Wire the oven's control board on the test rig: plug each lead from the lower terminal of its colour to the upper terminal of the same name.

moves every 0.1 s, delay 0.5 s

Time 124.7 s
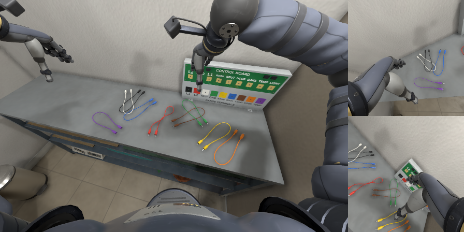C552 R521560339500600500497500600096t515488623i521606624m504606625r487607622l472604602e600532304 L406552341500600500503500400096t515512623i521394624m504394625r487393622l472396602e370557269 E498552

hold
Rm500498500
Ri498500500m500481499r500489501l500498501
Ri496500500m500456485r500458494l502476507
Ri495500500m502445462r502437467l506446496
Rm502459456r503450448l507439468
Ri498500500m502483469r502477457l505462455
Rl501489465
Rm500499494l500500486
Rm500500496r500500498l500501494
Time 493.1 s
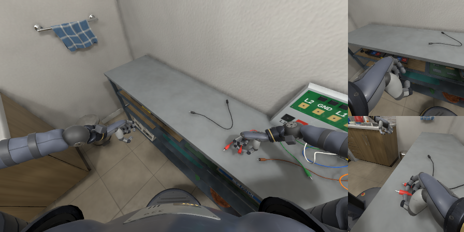C552 R581639303462582457425500566001t518535607i520558609m507545562r490544555l478543550e638555249 L453626318557582492485500401013t517473607i517433607m507456574r490460566l478461560e364558250 E498552

R514484503500518500500
R513486503500519500500
R512487503500519500500
R512487503500519500500
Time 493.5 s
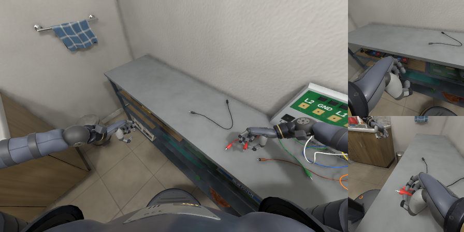C552 R585630305458582461431500573001t518535607i520558609m507545562r490544555l478543550e639553243 L453626318557582491485500401013t517473607i517433607m507456574r490460566l478461560e364558250 E498552

R513488503500519500500
R513488504500519500500
R514489503500519499500
R514488503501519499500
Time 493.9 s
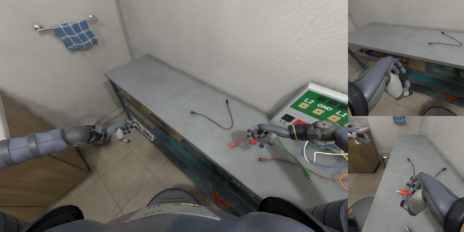C552 R591623307449582474454500589001t518535607i520558609m507545562r490544555l478543550e639551231 L453626318557582491485500401013t517473607i517433607m507456574r490460566l478461560e364558250 E498552

R514489503501519500500
R514489503500519500500
R514490504500519500500
R514490504500519500500
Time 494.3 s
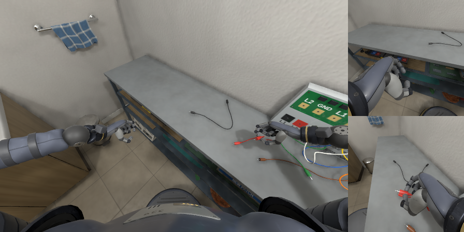C552 R596618309444582489480500598001t518535607i520558609m507545562r490544555l478543550e638549220 L453626318557582492485500401013t517473607i517433607m507456574r490460566l478461560e364558250 E498552

R514491503500519500500
R514491503500518500500e495472501
R511493502500515500500e495473505
R509495502500512500500e496474508
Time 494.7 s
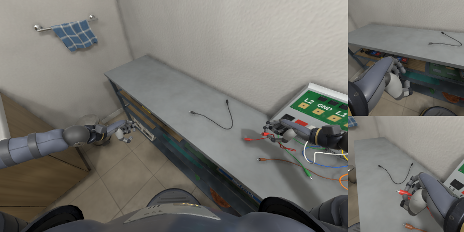C552 R602613311444583505509500600001t518535607i520558609m507545562r490544555l478543550e636544212 L453626318557582492485500401013t517473607i517433607m507456574r490460566l478461560e364558250 E498552

R507496502499509500500t502515491r500499500l501499501e497482506
R507496502499510500500e499500495
R510495502500514500500
R515493503501518500500
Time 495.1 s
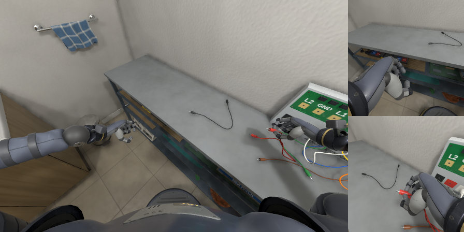C552 R609609313448583520535499594001t518535607i520558609m507545562r490544555l478543550e634534211 L453626318557582492485500401013t517473607i517433607m507456574r490460566l478461560e364558250 E498552

R517493503500519500500
R516494503500519500500
R516496504500520500500
R515496504500520500500
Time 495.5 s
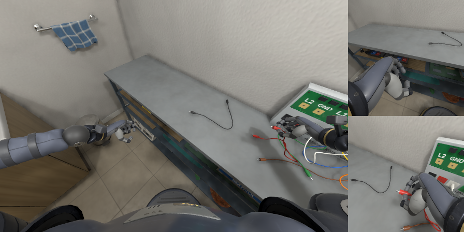C552 R612608314451583527549500587001t518535607i520558609m507545562r490543556l478542551e633528211 L453626318557582491485500401013t517473607i517433607m507456574r490460566l478461560e364558250 E498552

R515497503500519500500
R515498503499519500500
R515499503499519500500
R515500503500519499500
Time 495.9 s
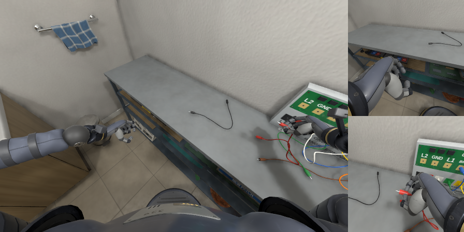C552 R619605316461583540571500570001t518535607i520558609m507545562r490543556l478542551e632539204 L452626318557582492485500401013t517473607i517433607m507456574r490460566l478461560e364558250 E498552

R515501503500519499500
R515502503500519500500
R515503503499519500500
R514505503499519500500
